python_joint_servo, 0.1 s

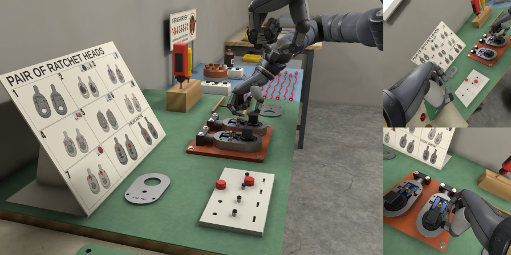R joints 61 78 -74 132 47 -60 89, 455 -256 42, 3 35 -94, 95 -31 -9, 5, tips 18 33 106, 18 61 108, 7 44 72, -10 40 65, -21 39 59. L joints 85 44 -45 107 86 -96 19, 502 160 303, 0 0 -100, -76 65 0, 5, tips 18 -33 106, 18 -62 108, 7 -44 74, -10 -40 66, -22 -39 59. Torso joints 682. Base. Camera 681 778 422, -6 -93 -37, -100 6 0
right.servo_j([1.057, 1.359, -1.296, 2.305, 0.827, -1.044, 1.552])
right.gripper.move(0.005)
right.move_thumb(0.018, 0.033, 0.106)
right.move_index(0.018, 0.061, 0.108)
right.move_middle(0.007, 0.044, 0.072)
right.move_ring(-0.010, 0.040, 0.065)
right.move_little(-0.021, 0.039, 0.059)
left.servo_j([1.486, 0.768, -0.792, 1.867, 1.497, -1.674, 0.325])
left.gripper.move(0.005)
left.move_thumb(0.018, -0.033, 0.106)
left.move_index(0.018, -0.062, 0.108)
left.move_middle(0.007, -0.044, 0.074)
left.move_ring(-0.010, -0.040, 0.066)
left.move_little(-0.022, -0.039, 0.059)
torso.move(0.682)
base.move(0.000, 0.000, 0.000)

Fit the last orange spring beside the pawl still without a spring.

right.servo_j([1.044, 1.359, -1.303, 2.297, 0.826, -1.027, 1.551])
right.move_thumb(0.018, 0.032, 0.106)
right.move_middle(0.007, 0.044, 0.073)
right.move_ring(-0.010, 0.040, 0.066)
right.move_little(-0.021, 0.039, 0.060)
left.move_thumb(0.018, -0.032, 0.107)
